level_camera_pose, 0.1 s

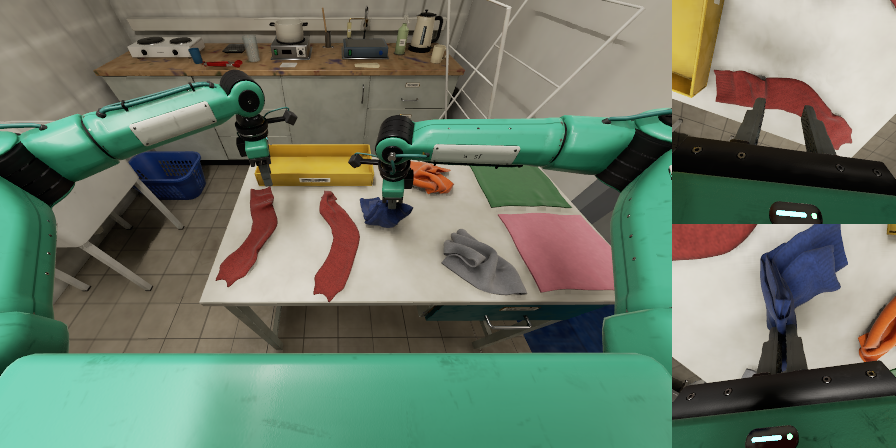R 155 450 428, 18 98 12, 15 -15 98, 7. L -189 402 485, 0 100 -1, 26 -1 -97, 42. Base. Head 0 52. Camera 1426, 0 79 62, 100 0 0
R539612357518598512515485598007 L453601371500600499526499403042 B500500500 E500500

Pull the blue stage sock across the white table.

R539616353516598515518483597005
